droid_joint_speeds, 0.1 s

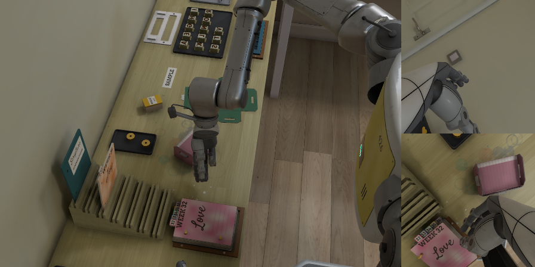R joints 75 61 -104 126 78 -43 157, 482 -117 79, -19 81 -56, 11 -55 -83, 7, tips 17 38 134, 27 62 134, 6 61 133, -11 43 72. L joints 2 94 -48 139 -59 -67 -138, 486 331 370, 79 -60 12, -61 -79 -2, 104, tips 9 10 133, 25 -112 135, 6 -113 135, -11 -113 131. Torso joints 773. Base. Camera 360 665 1176, 10 -64 -76, -98 -17 1

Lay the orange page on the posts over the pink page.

[-0.17, 0.21, 0.11, 0.08, -0.81, 0.21, 0.05, 0.89, 0.000, 0.000, 0.000, -0.009, 0.010, 0.010, 0.002, 0.013, 0.008, 0.000, 0.000, 0.000, 0.01, 0.00, 0.00, -0.01, 0.01, 0.01, 0.00, 0.00, 0.000, 0.000, 0.000, 0.000, 0.000, 0.000, 0.000, 0.000, 0.000, 0.000, 0.000, 0.000, 0.000, 0.000, 0.000, 0.00]
